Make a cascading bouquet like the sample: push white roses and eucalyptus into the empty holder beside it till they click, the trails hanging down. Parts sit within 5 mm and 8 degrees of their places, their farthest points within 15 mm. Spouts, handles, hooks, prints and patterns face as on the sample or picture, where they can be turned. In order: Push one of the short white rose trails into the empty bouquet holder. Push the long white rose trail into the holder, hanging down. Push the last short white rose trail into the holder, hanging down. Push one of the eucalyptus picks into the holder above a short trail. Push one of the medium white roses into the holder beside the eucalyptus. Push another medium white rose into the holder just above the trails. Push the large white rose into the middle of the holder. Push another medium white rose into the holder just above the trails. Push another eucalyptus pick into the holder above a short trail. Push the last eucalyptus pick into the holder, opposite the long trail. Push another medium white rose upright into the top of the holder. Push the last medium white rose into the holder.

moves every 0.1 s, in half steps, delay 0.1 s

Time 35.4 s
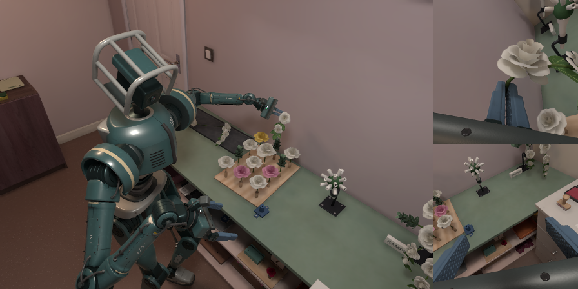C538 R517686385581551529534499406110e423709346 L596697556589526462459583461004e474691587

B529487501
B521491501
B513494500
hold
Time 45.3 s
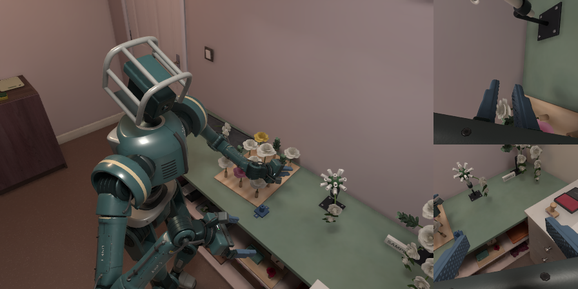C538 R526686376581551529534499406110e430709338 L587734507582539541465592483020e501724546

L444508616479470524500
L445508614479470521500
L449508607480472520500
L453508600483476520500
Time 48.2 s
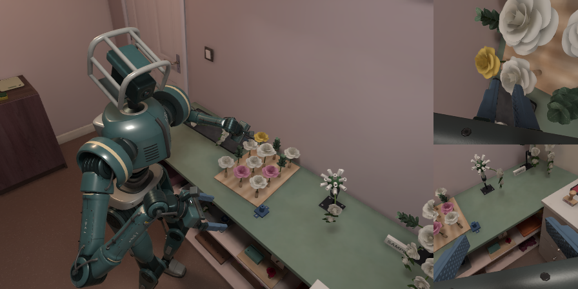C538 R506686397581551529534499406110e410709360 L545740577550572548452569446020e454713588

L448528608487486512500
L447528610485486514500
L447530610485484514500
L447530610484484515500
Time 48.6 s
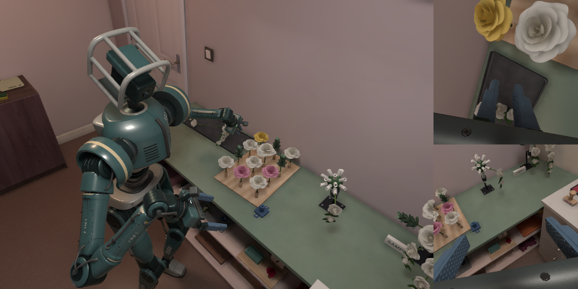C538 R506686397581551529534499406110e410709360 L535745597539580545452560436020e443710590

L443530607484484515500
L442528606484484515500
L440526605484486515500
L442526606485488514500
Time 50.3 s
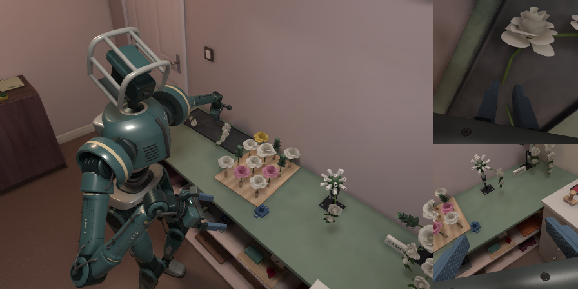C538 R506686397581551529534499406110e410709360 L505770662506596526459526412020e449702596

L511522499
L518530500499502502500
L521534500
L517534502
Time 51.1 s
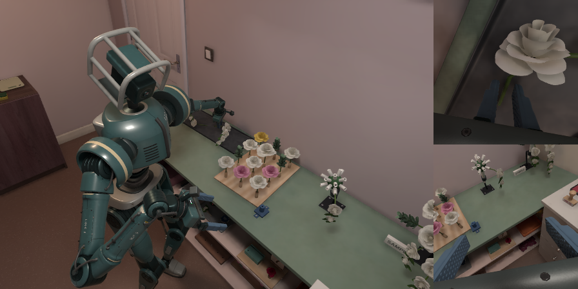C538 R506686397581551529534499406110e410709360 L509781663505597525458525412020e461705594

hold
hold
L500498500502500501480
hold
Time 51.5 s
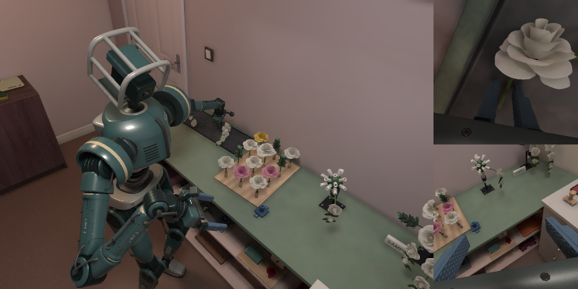C538 R506686397581551529534499406110e410709360 L509782663505597525459525413020e462705594

L498500499500500500500
hold
hold
L500502500
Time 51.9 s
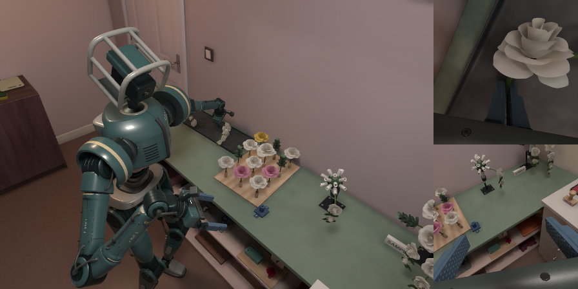C538 R506686397581551529534499406110e410709360 L509782663505597526458525413004e462705594

hold
hold
L500482500
L501460498
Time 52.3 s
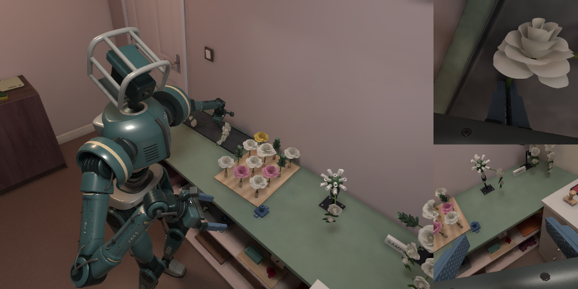C538 R506686397581551529534499406110e410709360 L509782663505597526458525413004e461704594

L507438492500500497500
L514424481501502496500
L527412460499504492500
L540410439501504487500
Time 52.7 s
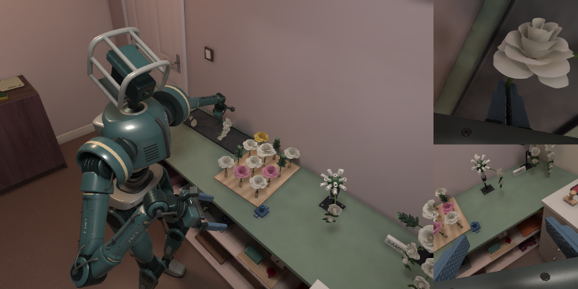C538 R506686397581551529534499406110e410709360 L511770661507596526458526413004e453702596

L549410426500504484500
L554416417500504482500
L558426412500504482500
L560432409500504479500
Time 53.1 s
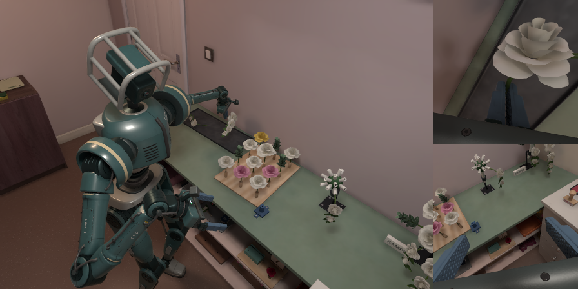C538 R506686397581551529534499406110e410709360 L521749643520594527459533415004e442702595

L564438405498502477500
L567446399500502476500
L569456396500502476500
L568462395501502474500
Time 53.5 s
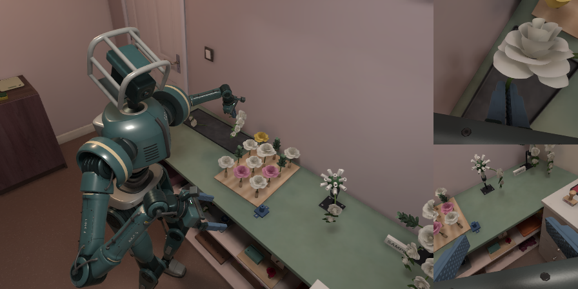C538 R506686397581551529534499406110e410709360 L534737622535590527463539416004e443706593

L569466393502502473500
L568472392502502473500
L566478391501504472500
L566480391501504472500
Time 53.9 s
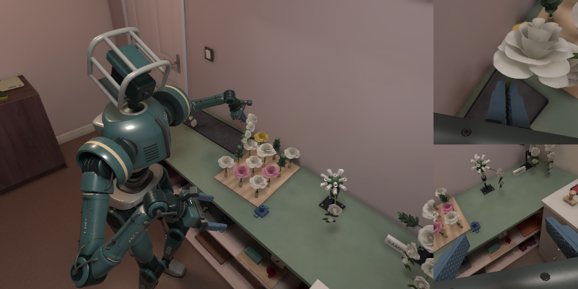C538 R506686397581551529534499406110e410709360 L548730599552581527471547417004e449710590

L565482389504504471500
L565484386507506471500
L560486385508508473500
L557486386509510471500
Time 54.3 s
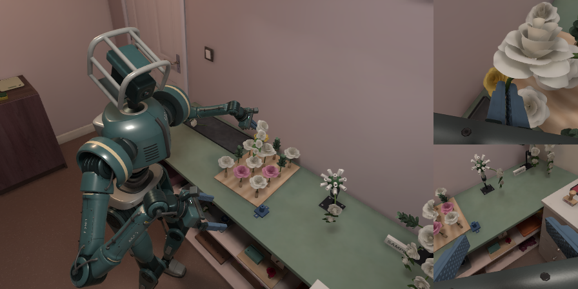C538 R506686397581551529534499406110e410709360 L561727575569567528479555419004e460715586

L553488384512514471500
L550488382517516472500
L549488380521520470500
L546490378523522470500
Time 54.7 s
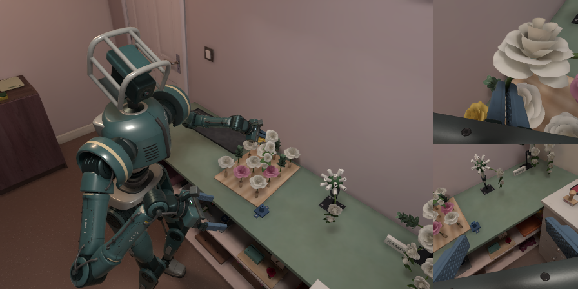C538 R506686397581551529534499406110e410709360 L573724550584548526484567427004e471721577

L541492377528526471500
L540492375529528472500
L538496374531530471500
L538502374531534471500
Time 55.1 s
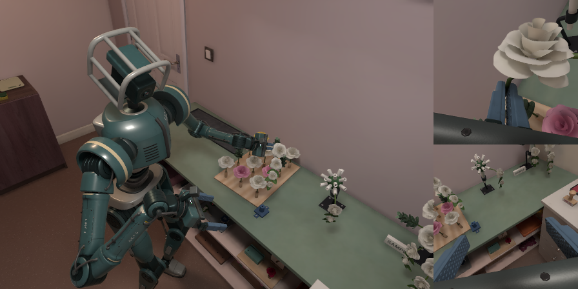C538 R506686397581551529534499406110e410709360 L580722528594527518488581442004e477725568

L538506374531536474500
L538510374531536474500e539504455
L541514374528538474500
L544518377528540474500
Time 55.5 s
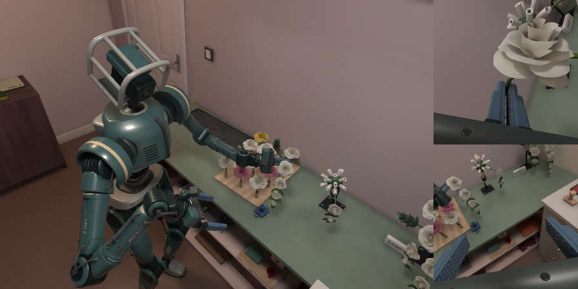C538 R506686397581551529534499406110e410709360 L590723497600502495496594466004e487728554

L547520379527540476500
L550522382526538480500
L553520400520532486500
L553516424515524489500
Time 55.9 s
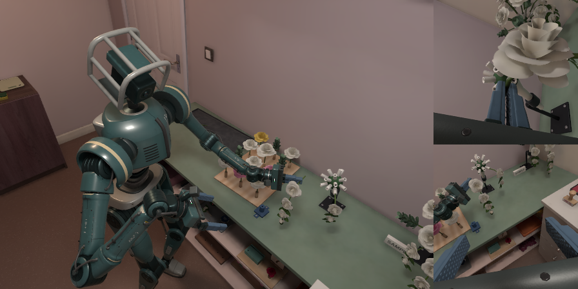C538 R506686397581551529534499406110e410709360 L600726471594488467507598484004e498725540

L547510456508512494500
L536504481
L520502496
L507502501
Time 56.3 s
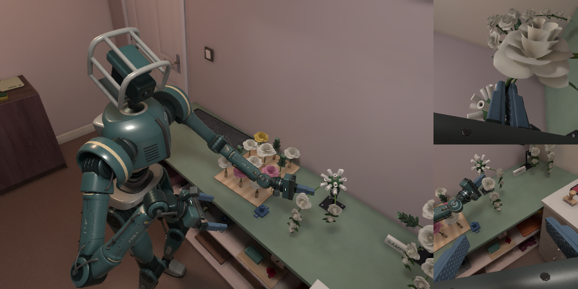C538 R506686397581551529534499406110e410709360 L608727462590486459510599488004e504721533

hold
hold
hold
L509498492
L516498485
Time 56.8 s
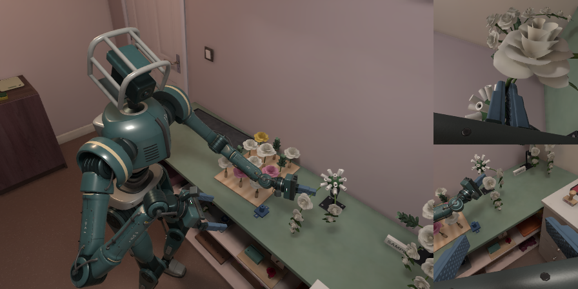C538 R506686397581551529534499406110e410709360 L609727462590487459509599488004e504721533

L520496480
L520498483
L516498490
L511498496
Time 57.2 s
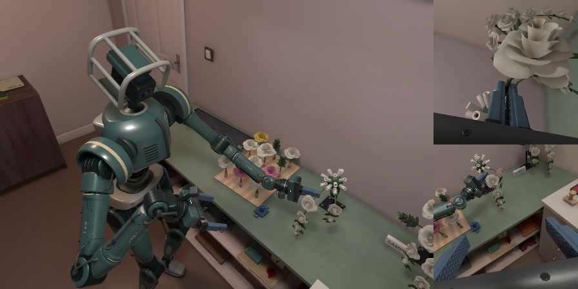C538 R506686397581551529534499406110e410709360 L613727458590487459509599488004e508718528

L509498502
L510500506
L514502512
L515500516
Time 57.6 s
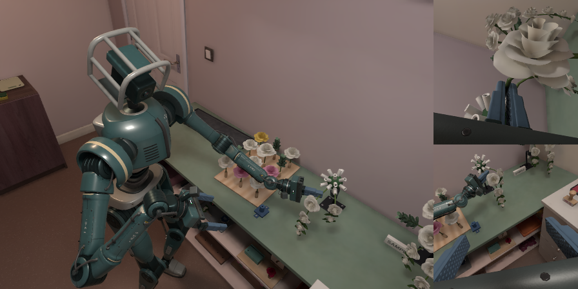C538 R506686397581551529534499406110e410709360 L615727459590487459509599488004e510716527

L520500520
L520500517
L517500514
L518500516
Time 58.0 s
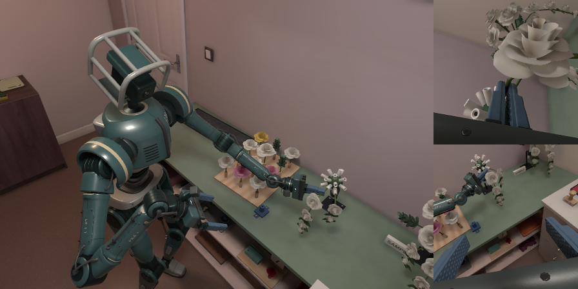C538 R506686397581551529534499406110e410709360 L619727462590487459509599488004e512713528

L524500521
L533502529
L533502529
hold
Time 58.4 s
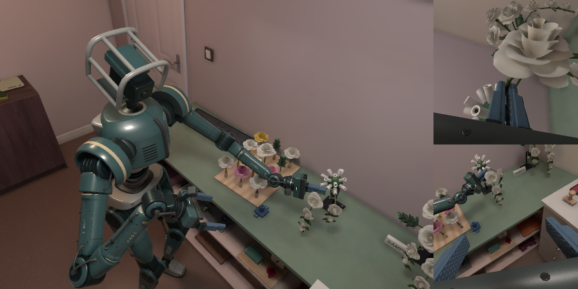C538 R504685397581551529534499406110e410709360 L619727463590486458510599488004e513712527

hold
hold
L516502512500498503500
L503502500500500500516
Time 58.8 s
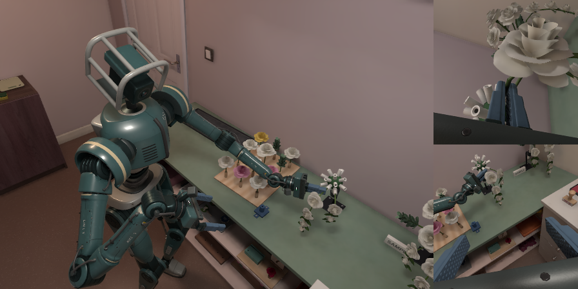C538 R504685397581551529534499406110e410709360 L619727463589486457509599488004e513712528

L498502499
hold
hold
hold
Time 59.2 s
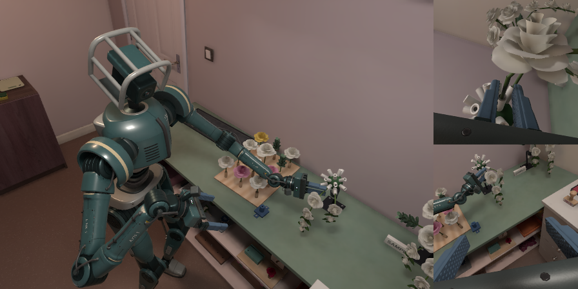C538 R506686398581551529534499406110e411709360 L619727463589486458510599488020e513712529

hold
hold
hold
L482502505
L464506517
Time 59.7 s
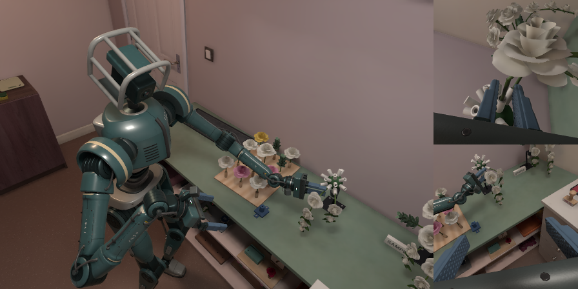C538 R506686397581551529534499406110e410709360 L619727463589486457510599488020e512714530

L452504530502502501500
L449494540503504500500
L450476557506508500500
L454458574509514502500
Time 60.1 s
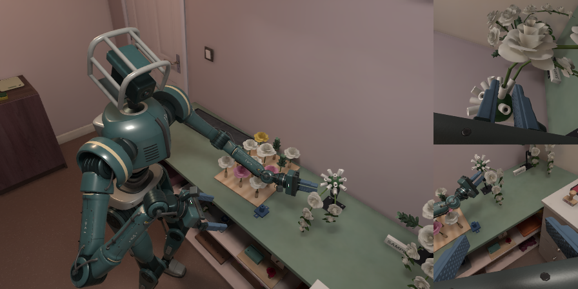C538 R506686397581551529534499406110e410709360 L609726470589487455509599489020e503720545

L458444588513518503500
L459438592516520503500
L462436595519522503500
L464438596520524504500
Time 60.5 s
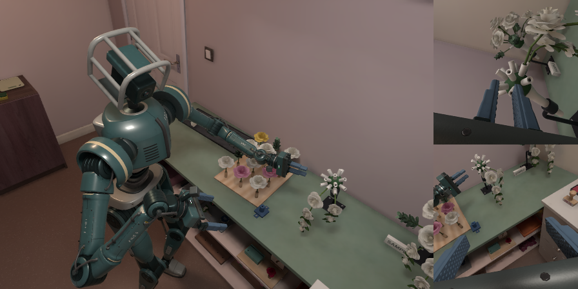C538 R506686397581551529534499406110e410709360 L600716486583493445506600497020e499713565

L465444594520524507500
L468450591520522507500
L470456596523524507500
L467460604529526507500
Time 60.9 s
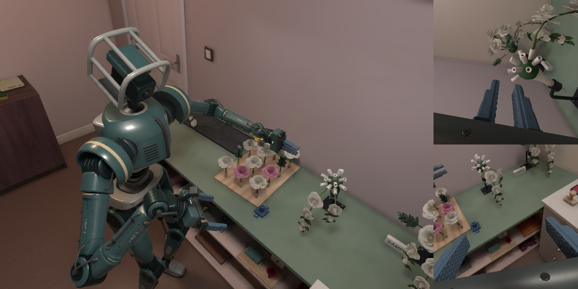C538 R506686397581551529534499406110e410709360 L592704505572506431503599512020e491700585

L464466612535528509500e464442548
L461474615538528512500e473438540
L457488616539528513500
L454500619542528513500
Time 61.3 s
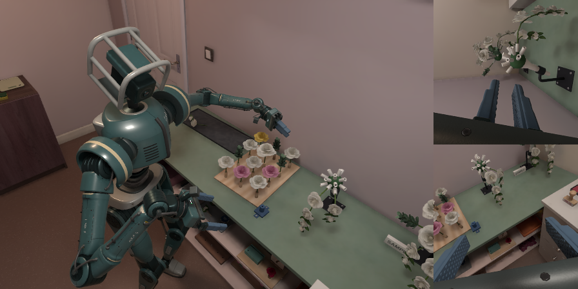C538 R506686397581551529534499406110e410709360 L584697527556528422502593536020e483689595

L449510623542526513500
L444520621541522514500
L440532617538516514500
L438538616536512513500
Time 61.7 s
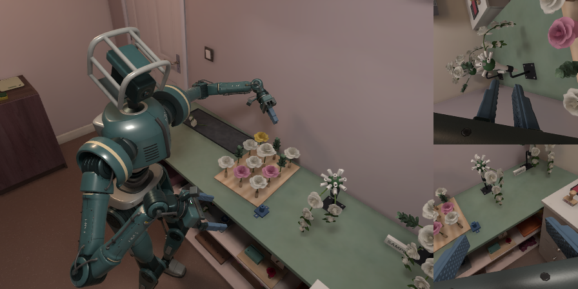C538 R506686397581551529534499406110e410709360 L573698551538556426505579562020e479682599

L434544615535506512500
L431548612532504512500
L428550610529500512500
L428550607526498512500
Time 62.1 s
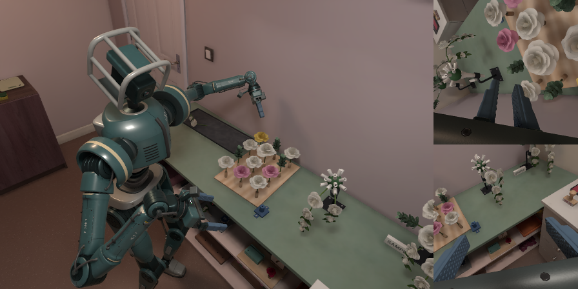C538 R506686397581551529534499406110e410709360 L558707577527577442505559581020e470687600

L425552604525496511500
L423554600525494511500
L422556599523494510500
L420558598522494508500
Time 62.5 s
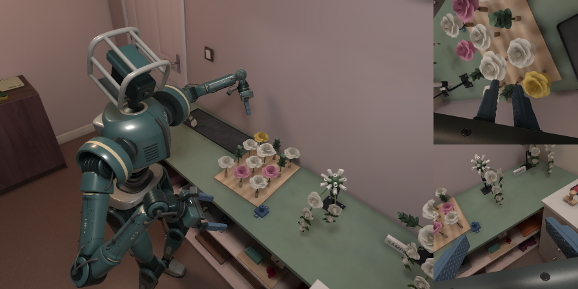C538 R506686397581551529534499406110e410709360 L543717598523588458500543590020e460692601

L420558595522492508500
L417558592522492508500
L418556588522492508500
L417558586521492510500
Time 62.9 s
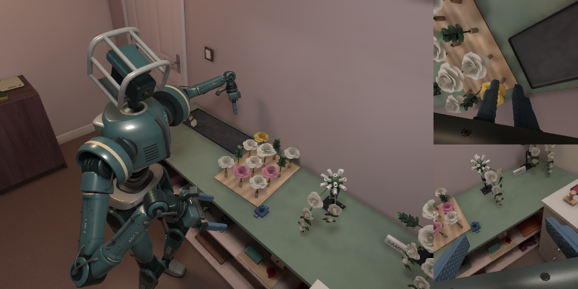C538 R506686397581551529534499406110e410709360 L528727616521594471494531595020e451694600

L418558585519492509500e457510492
L418558582519492509500
L416558581520492507500
L416558578520494507500e468512488
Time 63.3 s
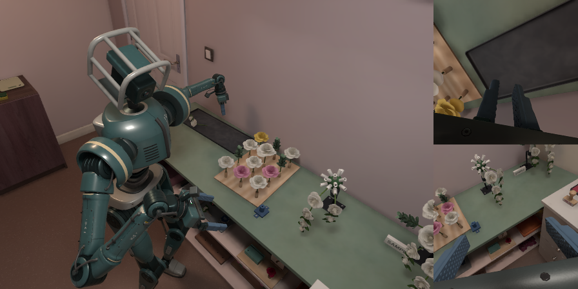C538 R506686397581551529534499406110e410709360 L509741636516598488487514598020e439695598

L414560577519494509500e476520485
L417564574519494509500e488528484
L418566572519492509500e492524485
L421570569519492509500
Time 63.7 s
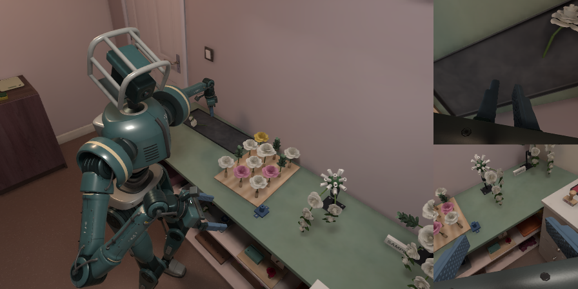C538 R506686397581551529534499406110e410709360 L491754653511599502482500598020e435700595

L437566557515494508500
L459558541510498504500
L483544522506498502500
L495532509
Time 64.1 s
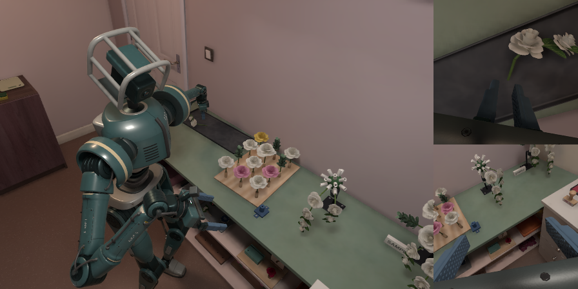C538 R506686397581551529534499406110e410709360 L479767664506599511478490597020e437702594

L503518503
hold
hold
hold
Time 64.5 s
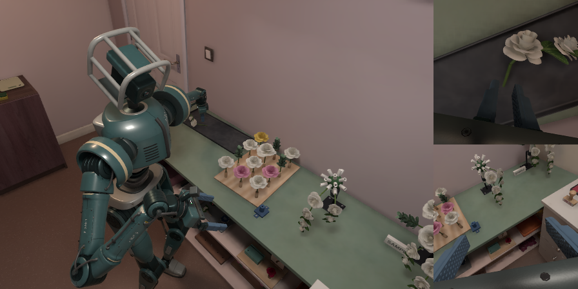C538 R506686397581551529534499406110e410709360 L480770665506599512478489597020e439702594

L496512502
L490524502
L487532502501502498500
L485536502
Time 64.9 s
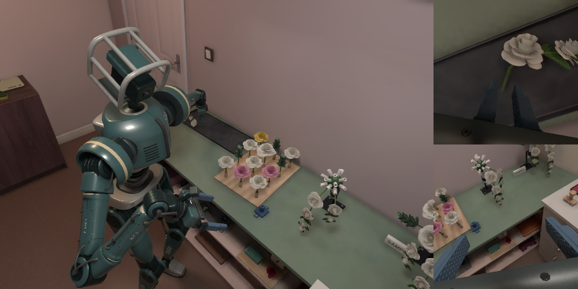C538 R506686397581551529534499406110e410709360 L478774666506599512478489597020e440703594

L489538504
L497534503
L503526503
L500520503
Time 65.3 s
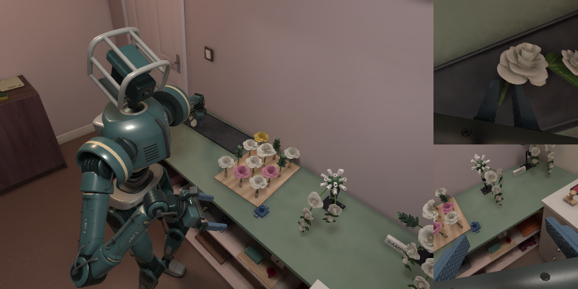C538 R506686397581551529534499406110e410709360 L477782666507599512478489597020e444705594

L500510503
hold
hold
L500500500500500500480
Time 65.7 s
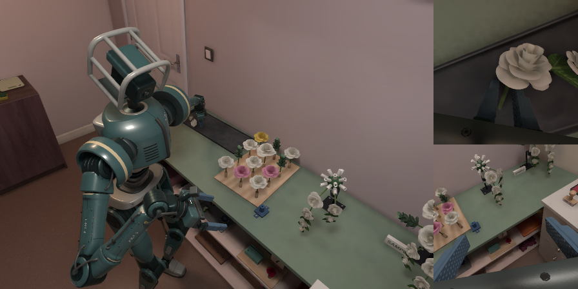C538 R506686397581551529534499406110e410709360 L477783667507599513478489597020e445705594

hold
hold
hold
hold
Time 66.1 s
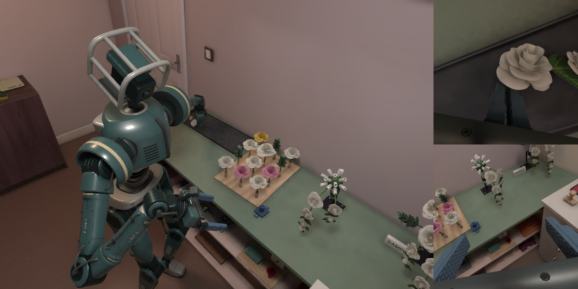C538 R506686397581551529534499406110e410709360 L477783667507599513478489597005e445705594

hold
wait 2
L500482500
L501460498e470498498
L507440492501504496500e453496493
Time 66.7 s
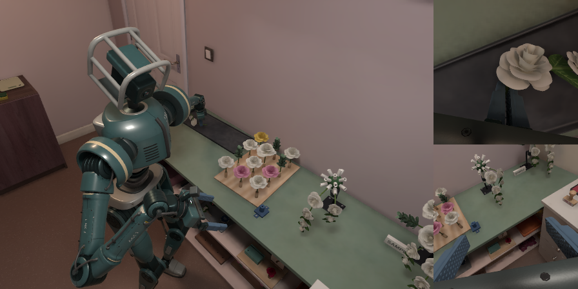C538 R506686397581551529534499406110e410709360 L477779667507599513478489597004e442704594

L512426484502508491500e440494490
L526410467504516480500e424496481
L541402450504524471500e423502473
L550400440504528469500e437506472
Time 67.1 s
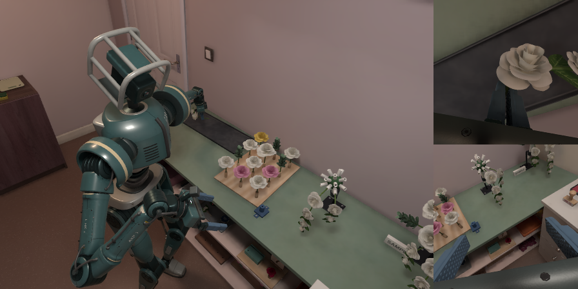C538 R506686397581551529534499406110e410709360 L482761659521597514488488599004e427704590

L555404434502530470500e454506473
L557408428498530472500e470506479
L560412425495530475500e493516483
L563418422492530479500e514522491
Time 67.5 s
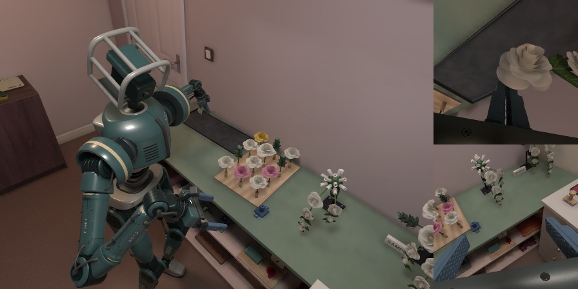C538 R506686397581551529534499406110e410709360 L493741644541591508507488599004e420706585

L565422419489528482500e521512503
L568426416485528490500e528498517
L568430413479528497500
L569436412473528503500
